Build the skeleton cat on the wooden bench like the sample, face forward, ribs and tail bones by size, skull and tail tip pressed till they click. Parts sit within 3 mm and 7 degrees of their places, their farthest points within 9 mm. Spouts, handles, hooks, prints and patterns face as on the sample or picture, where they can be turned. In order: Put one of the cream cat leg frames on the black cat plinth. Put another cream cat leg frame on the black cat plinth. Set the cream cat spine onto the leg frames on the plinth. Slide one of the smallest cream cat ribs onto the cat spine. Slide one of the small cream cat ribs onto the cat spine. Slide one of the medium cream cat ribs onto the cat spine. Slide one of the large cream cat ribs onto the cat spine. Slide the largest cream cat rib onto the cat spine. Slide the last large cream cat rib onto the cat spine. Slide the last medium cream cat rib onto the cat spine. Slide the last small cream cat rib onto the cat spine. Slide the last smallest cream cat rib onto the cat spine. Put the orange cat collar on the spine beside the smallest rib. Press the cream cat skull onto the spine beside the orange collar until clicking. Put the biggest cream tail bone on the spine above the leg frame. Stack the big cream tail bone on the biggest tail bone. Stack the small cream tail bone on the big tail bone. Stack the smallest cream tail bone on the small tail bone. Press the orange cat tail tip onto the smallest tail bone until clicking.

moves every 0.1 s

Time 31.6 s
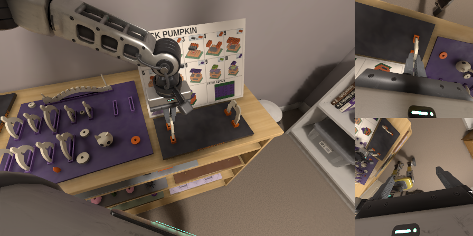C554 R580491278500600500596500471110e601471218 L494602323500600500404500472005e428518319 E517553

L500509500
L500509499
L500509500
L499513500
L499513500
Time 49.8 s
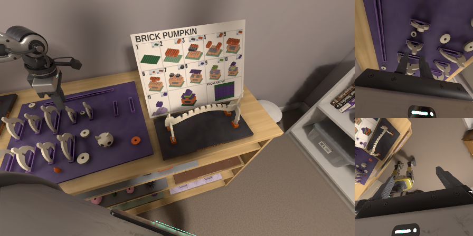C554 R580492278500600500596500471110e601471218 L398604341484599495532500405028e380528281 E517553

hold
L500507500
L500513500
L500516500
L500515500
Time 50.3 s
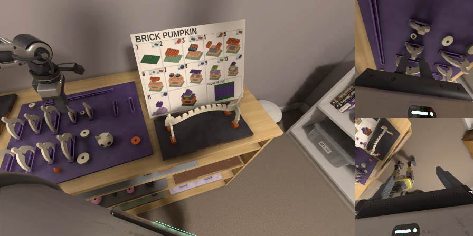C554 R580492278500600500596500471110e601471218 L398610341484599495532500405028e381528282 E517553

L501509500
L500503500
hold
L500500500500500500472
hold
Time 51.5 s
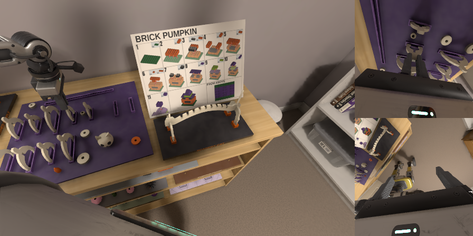C554 R580492278500600500596500471110e601471218 L399606341484599495532500405013e381528282 E517553

L515463498
L527464495
L539471493499500500500
L547479493
L551485493
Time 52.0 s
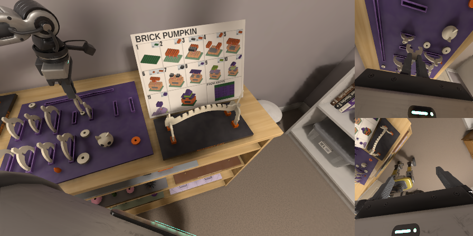C554 R580492278500600500596500471110e601471218 L418590338484598495532500405013e382526284 E517553

L552489492
L552490492500501500500e519488526
L551489492e522486527
L551489492
L552490492499501499500
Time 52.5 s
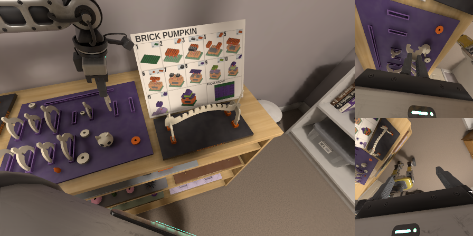C554 R580492278500600500596500471110e601471218 L447583334483598495531501405013e393519299 E517553

L552490492
L552489492
L551489492e539486524
L551489492
L552489492
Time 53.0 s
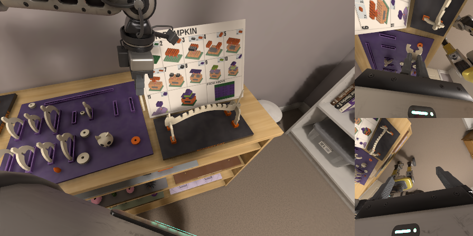C554 R580492278500600500596500471110e601471218 L476577329483598495530500405013e414513313 E517553

L552490492500501500500
L551492493
L547501493
L541512493
L528524495e529509506
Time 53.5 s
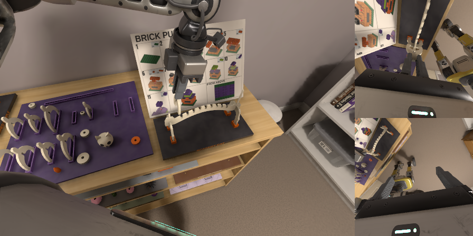C554 R580492278500600500596500471110e601471218 L501578325483598495530500404013e438512320 E517553

L515531498e516512504
L506528500500501499500e507513503
L501520500e503510502
L500511500
L499505500
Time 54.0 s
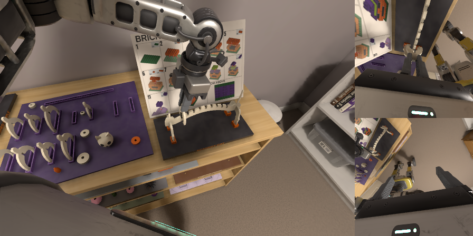C554 R580492278500600500596500471110e601471218 L504590325483598495529500404013e443517322 E517553

L499502500
hold
hold
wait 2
L499504501501500499500
L498508500
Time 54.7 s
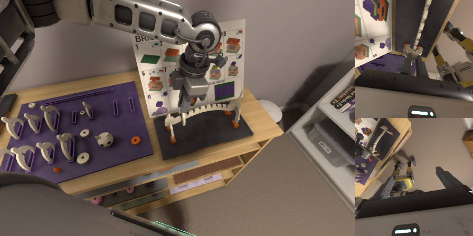C554 R580492278500600500596500471110e601471218 L503591325484599496529500404013e443518322 E517553

L498510500
L499510500
L500512500
L500513500
L500511500
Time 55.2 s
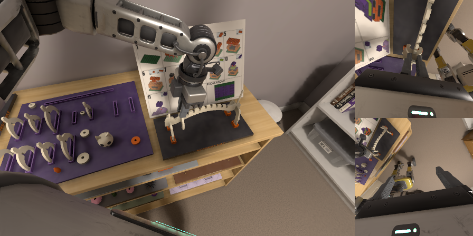C554 R580492278500600500596500471110e601471218 L503598325484599496529500404013e443521322 E517553

L500509500
L500504500
L500502500
hold
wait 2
L500500500
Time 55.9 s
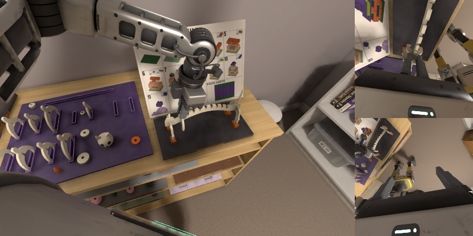C554 R580492278500600500596500471110e601471218 L503598325484599496529500404013e443522322 E517553

hold
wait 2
L500500500500500500510
L500500500500500500509
hold
hold
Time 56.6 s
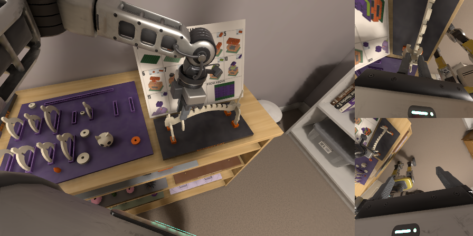C554 R580492278500600500596500471110e601471218 L503598325484599496529500404022e443522322 E517553

L500497500
L500490500
L498481500
L491472500
L481469501500500499506
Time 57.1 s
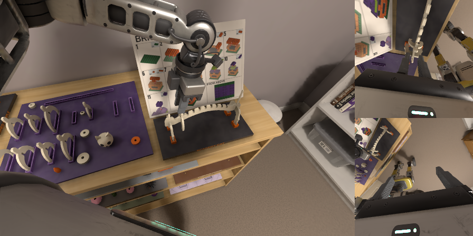C554 R580492278500600500596500471110e601471218 L500588325484599496529501404023e440518322 E517553

L467475502500500498500
L455485502
L450495503500500499500
L448501503501499499500
L448503502501499499500e451503476
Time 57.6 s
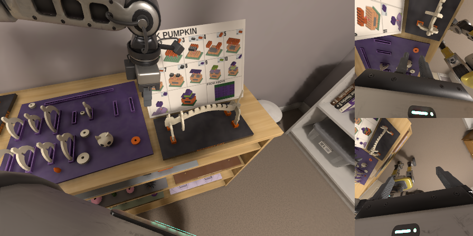C554 R580492278500600500596500471110e601471218 L474583326488599497530501404028e415516314 E517553

L448504502500500499500e453504472
L448504503500500498500
L448504503
L448504502501499499500
L448504502501499499500
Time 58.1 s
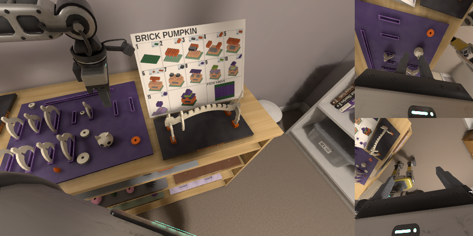C554 R580492278500600500596500471110e601471218 L446586328491600498530500405028e390521295 E517553

L448504503500500499500
L448504503500500499500
L448504503501499498500
L448504502
L448504502500500499500
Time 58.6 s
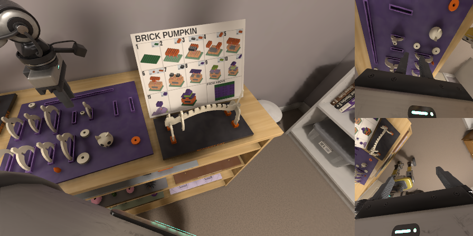C554 R580492278500600500596500471110e601471218 L417588329495600498531500405028e377529274 E517553

L449504503500500499500
L449504503501499499500
L448504503501499499500e496509478
L448504503501500499500e497509482
L449504503501500498500e498505487
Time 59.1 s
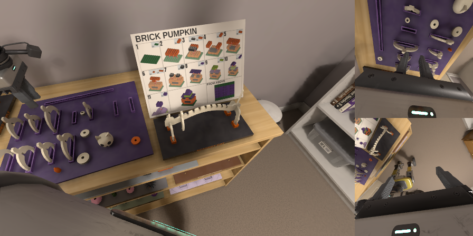C554 R580492278500600500596500471110e601471218 L388590330498600500532500405028e374534261 E517553

L449506502e499502493
L454511502e500502498
L467520502500500500500e500500502
L480525501e501501503
L491521501501500500500e500499503
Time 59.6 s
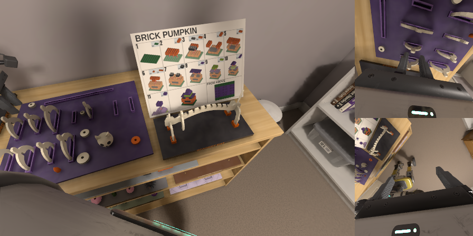C554 R580492278500600500596500471110e601471218 L369599331500600500532500405028e374535260 E517553

L498515501e500497502
L501509500e500499502
L501503501e500500501
L500502500e500500501
Le500500501
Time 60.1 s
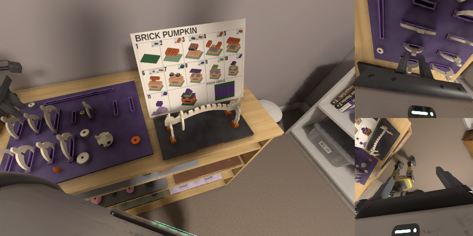C554 R580491278500600500596500471110e601471218 L369603331500600500532500405028e374534260 E517553

hold
hold
L500506500
L500512500
L500515500
L500514500
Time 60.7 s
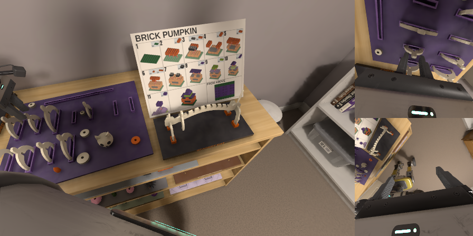C554 R580491278500600500596500471110e601471218 L369607331500600500532500405028e374533262 E517553

L500508500
L500502500
hold
L500500500500499500472
L500500500
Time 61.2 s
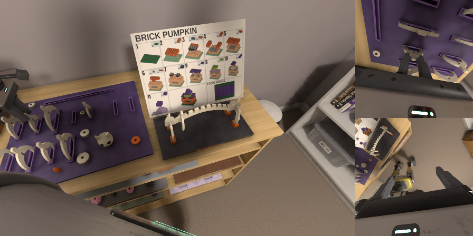C554 R580491278500600500596500471110e601471218 L369609331500600500533500405013e374533262 E517553

hold
hold
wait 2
L500492500
L500481500
L503468499e499504492
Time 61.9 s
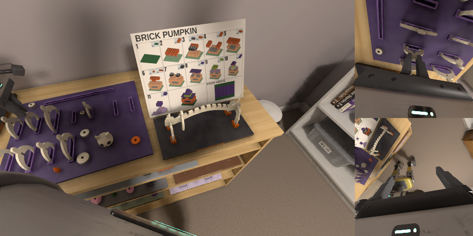C554 R580491278500600500596500471110e601471218 L369603331500600500533501406013e374533261 E517553

L507458499499501500500e499504492
L515453498e500504494
L524455495
L536464494
L545475492
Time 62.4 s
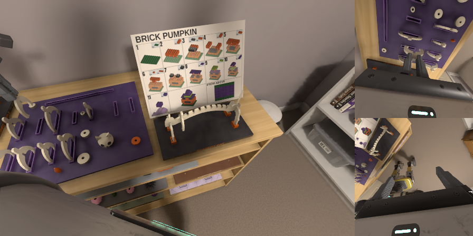C554 R580492278500600500596500471110e601471218 L383582329499600500532500405013e374536258 E517553

L551485491
L553493491500501499500
L554497490e502498511
L555498490e502497514
L555498491e504493520
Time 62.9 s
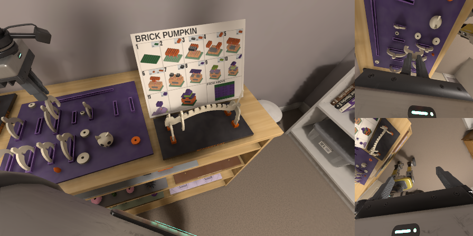C554 R580492278500600500596500471110e601471218 L412577324499600501531501405013e374533262 E517553

L555498491
L555498492500501499500
L555498493
L555497494
L555497496
